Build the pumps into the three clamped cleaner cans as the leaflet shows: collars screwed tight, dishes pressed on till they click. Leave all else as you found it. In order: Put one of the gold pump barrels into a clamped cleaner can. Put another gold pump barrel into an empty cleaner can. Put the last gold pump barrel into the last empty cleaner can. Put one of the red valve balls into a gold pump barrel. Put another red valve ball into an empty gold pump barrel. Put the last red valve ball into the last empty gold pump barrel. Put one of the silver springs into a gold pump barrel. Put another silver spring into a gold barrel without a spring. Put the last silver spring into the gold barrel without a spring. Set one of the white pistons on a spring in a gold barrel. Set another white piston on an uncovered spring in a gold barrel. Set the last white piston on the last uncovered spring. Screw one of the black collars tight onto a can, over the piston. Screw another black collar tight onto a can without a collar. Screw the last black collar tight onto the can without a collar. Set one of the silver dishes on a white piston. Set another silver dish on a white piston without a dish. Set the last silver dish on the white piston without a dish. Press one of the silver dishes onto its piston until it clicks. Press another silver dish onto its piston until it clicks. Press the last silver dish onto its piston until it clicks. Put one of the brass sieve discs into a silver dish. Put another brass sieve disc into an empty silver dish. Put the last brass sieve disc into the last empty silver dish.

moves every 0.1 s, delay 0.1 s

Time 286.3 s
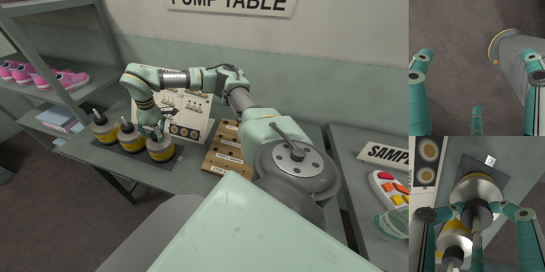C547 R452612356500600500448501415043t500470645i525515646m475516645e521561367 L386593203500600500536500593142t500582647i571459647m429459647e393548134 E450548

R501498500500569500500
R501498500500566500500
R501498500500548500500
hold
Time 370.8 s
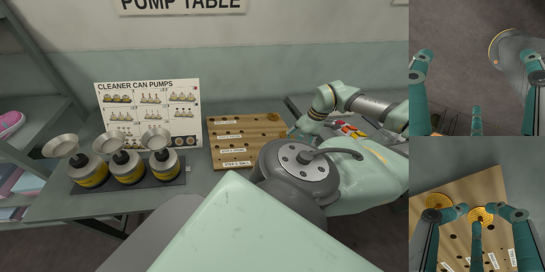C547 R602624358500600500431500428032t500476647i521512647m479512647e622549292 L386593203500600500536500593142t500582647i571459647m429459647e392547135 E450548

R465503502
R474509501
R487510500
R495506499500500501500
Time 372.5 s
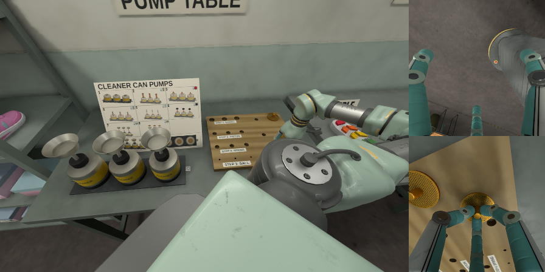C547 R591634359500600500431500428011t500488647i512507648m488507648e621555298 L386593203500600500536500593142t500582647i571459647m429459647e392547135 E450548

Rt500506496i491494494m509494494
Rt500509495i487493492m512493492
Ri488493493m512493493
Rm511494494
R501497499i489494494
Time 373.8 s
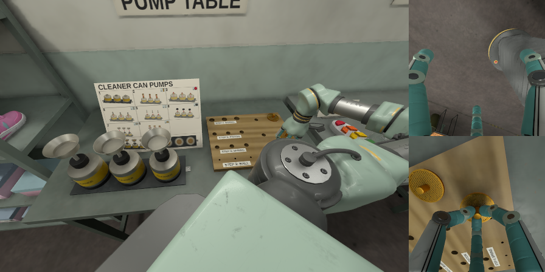C547 R591628358500600500431500428008t500489646i511506646m490506647e621553297 L386594203500600500536500593142t500582647i571459647m429459647e392547135 E450548

hold
R500487499
R497473499
R488456497
R477446495e498476504
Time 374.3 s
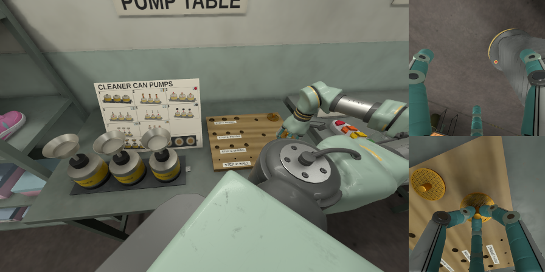C547 R590625358500600500431500428008t500489646i511506646m490506647e621551297 L386594203500600500536500593142t500582647i571459647m429459647e392547135 E450548

R464443493e497480509
R454447492
R446452490499500500500
R441459490
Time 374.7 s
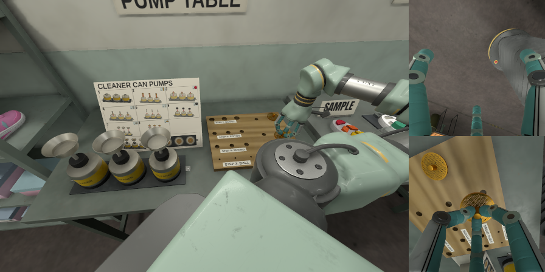C547 R580607357500600501431500428008t500489646i511506646m490506647e620544299 L386593203500600500536500593142t500582647i571459647m429459647e392547135 E450548

R438465489
R435470489e481500549
R434473488e475506556
R433476488
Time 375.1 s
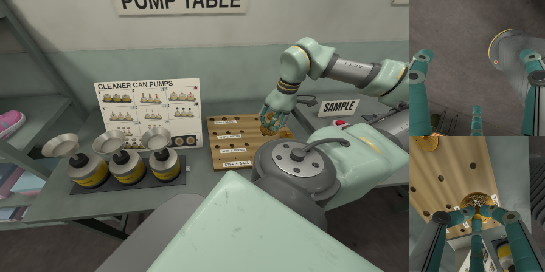C547 R560595354500600500431500428008t500489646i511506646m490506647e616541312 L386593203500600500536500593142t500582647i571459647m429459647e392547135 E450548

R432478488
R431481488
R430483488
R430484488
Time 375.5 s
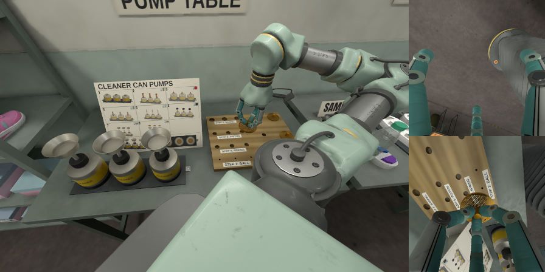C547 R537587350500600500431500428008t500489646i511506646m490506647e604543333 L386593203500600500536500593142t500582647i571459647m429459647e392547135 E450548

R430485488
R430486488
R429488487
R429489487e410503539 Le500500501
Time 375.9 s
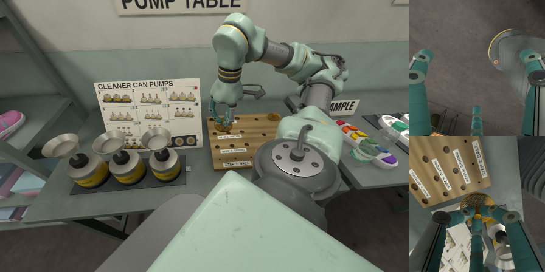C547 R514583346500600500431500428008t500489646i511506646m490506647e579548355 L386593203500600500536500593142t500582647i571459647m429459647e393547134 E450548

R429490487e413494528
R430490487e419488520
R430490487e422485513
R430491488
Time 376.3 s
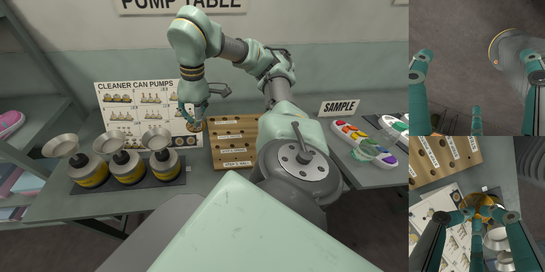C547 R491580342500600499431500428008t500489646i511506646m490506647e551548366 L386593203500600500536500593142t500582647i571459647m429459647e393547134 E450548

R429492488
R429493488
R429493488e430485491
R430493488
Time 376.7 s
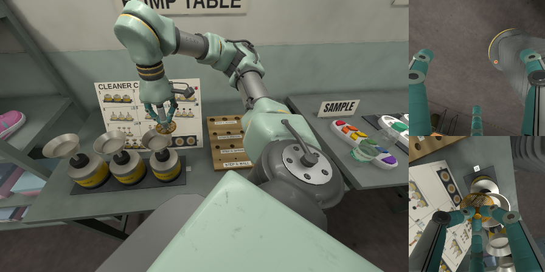C547 R467578339501600499431500428008t500489646i511506646m490506647e525544368 L386594203500600500536500593142t500582647i571459647m429459647e393547134 E450548

R430494488
R430494488
R430495489
R430496489
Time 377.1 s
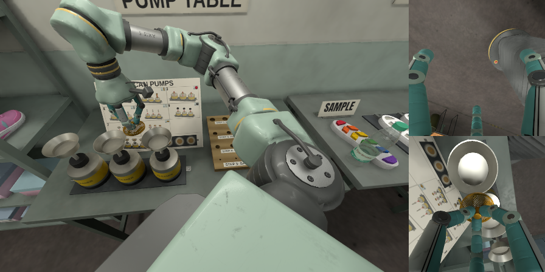C547 R443575335501600499431500428008t500489646i511506646m490506647e503538363 L386593203500600500536500593142t500582647i571459647m429459647e394547134 E450548

R430498489
R430499489501500501500
R430501489
R431504489
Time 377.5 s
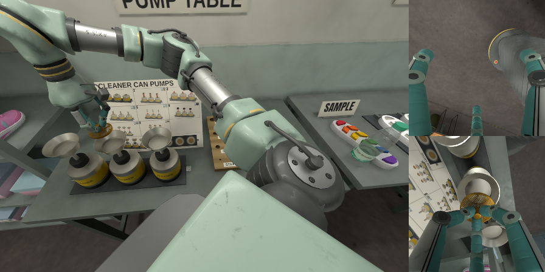C547 R419575331501600499431500428008t500489646i511506646m490506647e483535352 L387593203500600500536500593142t500582647i571459647m429459647e394547134 E450548

R435508489
R440512490
R453517493
R468521495
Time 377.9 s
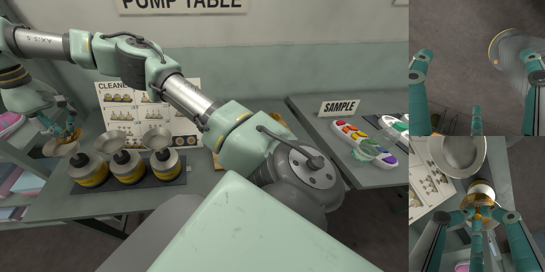C547 R396577327501600500431501428008t500489646i511506646m490506647e465534335 L387593203500600500536500593142t500582647i571459647m429459647e394547134 E450548

R484517498
hold
hold
hold
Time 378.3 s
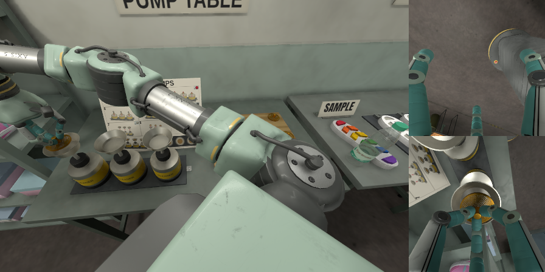C547 R387583326501600500431500428008t500489646i511506646m490506647e458536326 L387593203500600500536500593142t500582647i571459647m429459647e394547135 E450548

hold
hold
hold
hold
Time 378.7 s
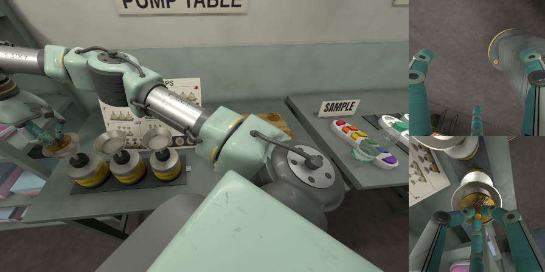C547 R387583326500600500431500428008t500489646i511506646m490506647e457537326 L387593203500600500536500593142t500582647i571459647m429459647e394547134 E450548

R504499500
hold
hold
hold
